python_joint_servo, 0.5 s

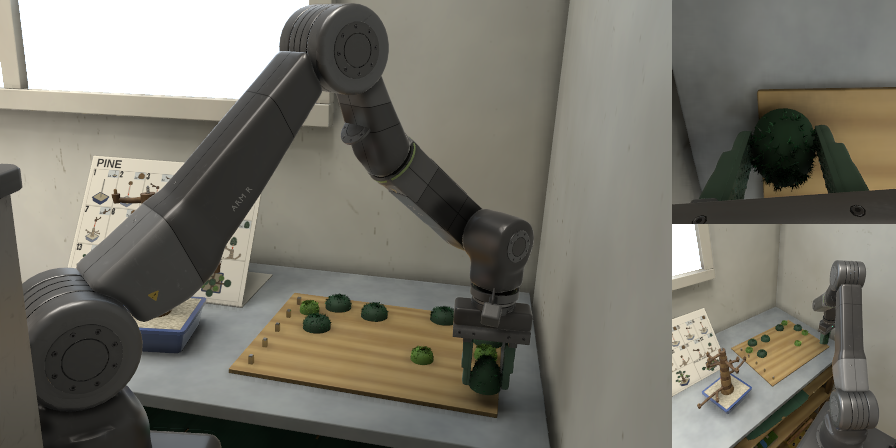R joints 52 55 74 0 52 -44, 360 -495 49, 0 0 -100, 13 99 0, 47. Torso joints 465. Base. Camera -518 -308 555, 95 5 -29, 6 -100 2
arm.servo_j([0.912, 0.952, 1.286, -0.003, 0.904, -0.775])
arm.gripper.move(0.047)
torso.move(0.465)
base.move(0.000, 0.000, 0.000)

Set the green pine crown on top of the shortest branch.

arm.servo_j([0.831, 0.745, 1.378, -0.004, 1.018, -0.917])
arm.gripper.move(0.039)
